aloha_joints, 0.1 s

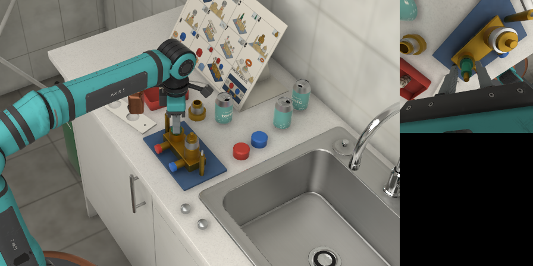R joints -29 -10 106 0 85 -144, 487 238 94, 0 0 -100, -13 -99 0, 38. Camera 318 -1035 1335, 13 70 -71, 99 -17 2
[-0.510, -0.182, 1.842, -0.004, 1.484, -2.506, 0.34]

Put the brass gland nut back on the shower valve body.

[-0.511, -0.182, 1.795, -0.004, 1.530, -2.505, 0.34]
